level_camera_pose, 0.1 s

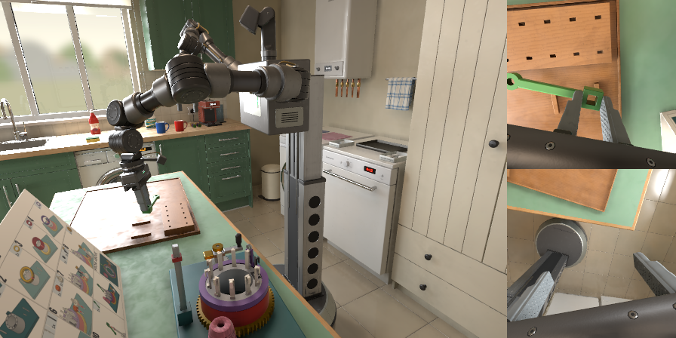R -313 135 1373, 0 100 0, -76 0 65, 110. L -356 375 836, 12 99 1, 4 1 -100, 25. Base. Camera 482, -1 31 95, 100 4 0
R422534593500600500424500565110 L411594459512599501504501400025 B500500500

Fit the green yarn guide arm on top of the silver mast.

L418588445511599499485500401000
